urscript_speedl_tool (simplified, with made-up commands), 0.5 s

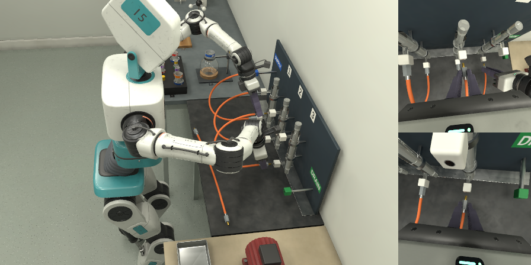R 296 1218 1171, 29 93 21, 13 18 -98, 17. L 275 1068 1322, 34 92 -19, 14 -25 -96, 17. Base. Camera 1300, 2 67 74, 100 -3 0

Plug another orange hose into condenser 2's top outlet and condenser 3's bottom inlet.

right: speedl(in_tool([0.015, 0.002, 0.005, 0.00, 0.00, 0.00]), a=5)
right: rq_move(255)
left: speedl(in_tool([0.016, -0.001, 0.005, 0.00, 0.00, 0.00]), a=5)
left: rq_move(255)
set_base([0.000, 0.000, 0.000])
